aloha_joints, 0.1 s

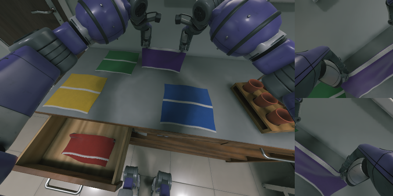R joints 110 25 -66 76 48 -78 45, 689 -98 946, 1 0 -100, 100 2 1, 0, tips 14 48 121, 21 59 126, 3 56 124, -12 53 122. L joints 111 24 -69 72 51 -74 40, 696 87 947, 1 0 -100, -100 10 -1, 0, tips 17 -47 121, 21 -60 126, 4 -56 124, -13 -53 121. Torso joints 360. Base. Head 8 56. Camera 177 10 1227, 55 8 -83, 14 -99 0
[1.942, 0.411, -1.196, 1.262, 0.898, -1.292, 0.706, 0.00, 0.017, -0.047, 0.121, 0.021, -0.060, 0.126, 0.004, -0.056, 0.124, -0.013, -0.053, 0.121, 1.913, 0.434, -1.160, 1.319, 0.842, -1.356, 0.778, 0.00, 0.014, 0.048, 0.121, 0.021, 0.059, 0.126, 0.003, 0.056, 0.124, -0.012, 0.053, 0.122, 0.360, 0.000, 0.000, 0.000, 0.140, 0.978]

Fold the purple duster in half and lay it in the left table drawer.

[1.924, 0.468, -1.189, 1.402, 0.893, -1.348, 0.769, 0.00, 0.019, -0.069, 0.110, 0.020, -0.040, 0.117, 0.005, -0.049, 0.121, -0.013, -0.053, 0.121, 1.894, 0.485, -1.151, 1.452, 0.840, -1.413, 0.836, 0.00, 0.018, 0.068, 0.110, 0.020, 0.040, 0.117, 0.004, 0.049, 0.121, -0.012, 0.053, 0.122, 0.360, 0.000, 0.000, 0.000, 0.139, 0.976]
